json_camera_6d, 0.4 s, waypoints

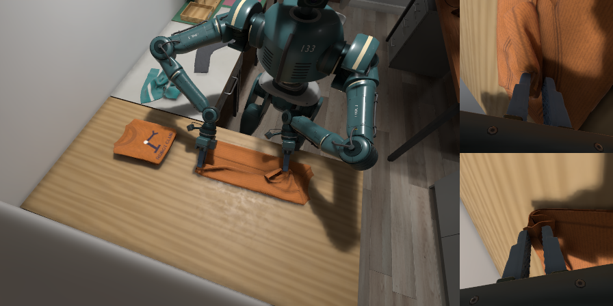R -121 44 959, -23 93 29, 23 -23 94, 16. L 232 60 953, -5 96 26, 23 -25 94, 16. Base. Camera 1673, 1 -50 -87
{"right": {"position": [-0.121, 0.044, 0.959], "rotation": [-0.946, -0.283, 0.160, 0.230, -0.233, 0.945], "gripper": 0.016}, "left": {"position": [0.232, 0.060, 0.953], "rotation": [-0.972, -0.109, 0.207, 0.228, -0.246, 0.942], "gripper": 0.016}, "base": [0.000, 0.000, 0.000]}

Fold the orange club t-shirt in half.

{"right": {"position": [-0.121, 0.039, 0.953], "rotation": [-0.946, -0.283, 0.161, 0.245, -0.292, 0.925], "gripper": 0.039}, "left": {"position": [0.232, 0.055, 0.946], "rotation": [-0.968, -0.114, 0.223, 0.248, -0.326, 0.912], "gripper": 0.038}, "base": [0.000, 0.000, 0.000]}
